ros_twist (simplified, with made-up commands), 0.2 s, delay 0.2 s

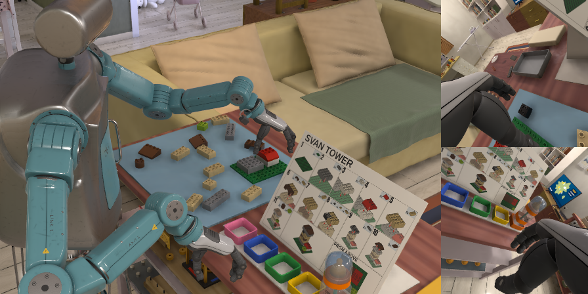R 385 -321 947, 0 0 -100, 100 0 0, 57, tips 15 10 124, 21 83 125, 4 83 125. L 602 239 933, 0 0 -100, -100 -4 0, 91, tips 15 7 124, 21 -100 125, 4 -100 125. Base. Camera 308 -1316 1852, 7 86 -50, 100 -8 1

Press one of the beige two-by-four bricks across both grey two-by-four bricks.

right_twist: {linear: {x: 0.000, y: 0.000, z: 0.000}, angular: {x: 0.00, y: 0.00, z: 0.00}}
right_gripper: {position: 0.057}
right_thumb: {thumb_x: 0.000, thumb_y: 0.000, thumb_z: 0.000}
right_index: {index_x: 0.000, index_y: 0.000, index_z: 0.000}
right_middle: {middle_x: 0.000, middle_y: 0.000, middle_z: 0.000}
left_twist: {linear: {x: -0.069, y: 0.220, z: -0.040}, angular: {x: 0.00, y: 0.01, z: 0.11}}
left_gripper: {position: 0.092}
left_thumb: {thumb_x: 0.000, thumb_y: 0.000, thumb_z: 0.000}
left_index: {index_x: 0.000, index_y: 0.000, index_z: 0.000}
left_middle: {middle_x: 0.000, middle_y: 0.000, middle_z: 0.000}
cmd_vel: {linear: {x: 0.000, y: 0.000}, angular: {z: 0.00}}
